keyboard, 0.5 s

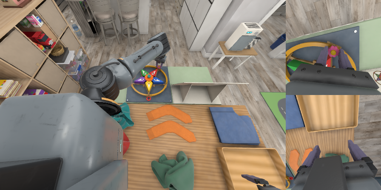R 478 560 -188, 14 99 3, 5 2 -100, 94. L 162 717 691, 0 100 1, 91 0 -42, 35. Base. Head 86 63. Camera 781, 0 89 45, 100 0 0

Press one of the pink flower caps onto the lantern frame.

L> d1 f5 x35
